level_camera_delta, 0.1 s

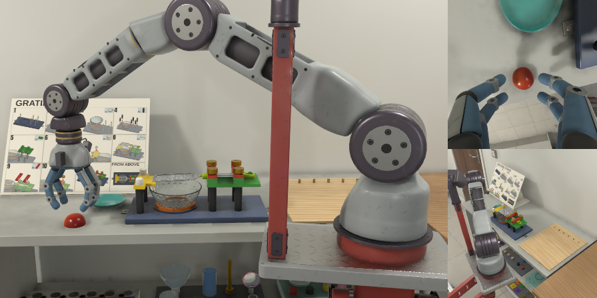R -363 385 1097, 0 100 0, 98 0 -21, 53, tips 18 -35 147, 18 35 146, -18 35 147, -18 -35 147. Base. Camera 1281, 0 22 97, 100 0 0

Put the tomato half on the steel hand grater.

R500502500500500500501t500501500i500500500m500500500r500500500
